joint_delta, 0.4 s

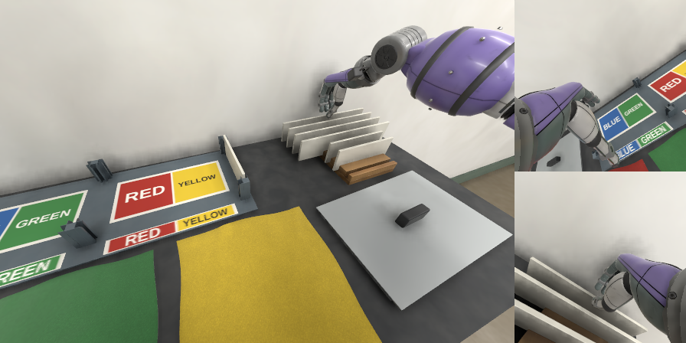R joints 127 67 -82 81 77 -53 16, 665 -412 85, 17 0 -98, 98 2 17, 13, tips 15 33 125, 21 61 125, 4 61 125, -12 61 121. L joints 126 78 -46 112 86 -99 30, 470 360 228, 0 0 -100, -100 0 0, 96, tips 15 12 123, 21 -106 124, 4 -106 125, -12 -107 122. Torso joints 245. Base. Head -20 41. Camera 212 -29 334, 71 -26 -66, -34 -94 0

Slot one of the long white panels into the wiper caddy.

R487500498500495515503499t500500500i500500500m500501500r500500500 B500500500
